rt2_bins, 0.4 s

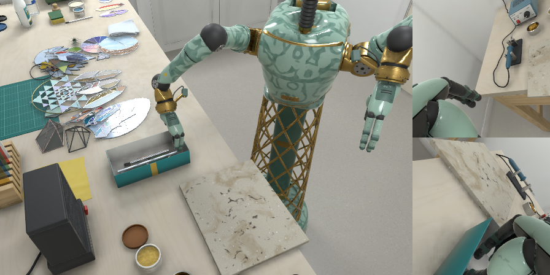R 404 -292 35, 6 -6 -100, 70 71 0, 9, tips 12 24 105, 13 55 105, 6 36 63. L 416 203 266, 0 0 -100, -100 0 0, 81, tips 13 10 103, 18 -89 104, 3 -89 105. Camera 1049 79 791, -66 -27 -70, -36 93 -3

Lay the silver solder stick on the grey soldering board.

0 134 125 113 128 128 128 229 128 128 128 128 128 128 128 128 128 129 128 128 128 128 128 0 128 128 128 128 128 128 128 128 128
